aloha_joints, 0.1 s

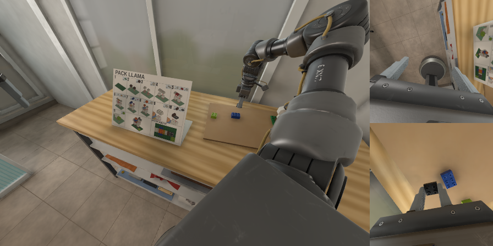R joints -22 122 -11 85 -55 32 74, 383 -693 71, 0 0 -100, -42 91 0, 31. L joints 135 -4 -146 51 -82 69 126, 609 169 302, 0 0 -100, 0 -100 0, 110. Torso joints 608. Base. Head -39 43. Camera 115 -52 489, 57 -46 -68, -63 -78 0
[2.352, -0.078, -2.555, 0.893, -1.434, 1.212, 2.200, 1.00, -0.390, 2.126, -0.197, 1.483, -0.960, 0.561, 1.293, 0.28, 0.608, 0.000, 0.000, 0.000, -0.683, 0.750]

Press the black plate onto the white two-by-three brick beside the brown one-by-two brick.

[2.352, -0.080, -2.558, 0.892, -1.433, 1.215, 2.199, 1.00, -0.217, 2.147, -0.350, 1.485, -1.008, 0.609, 1.178, 0.00, 0.607, 0.000, 0.000, 0.000, -0.680, 0.750]
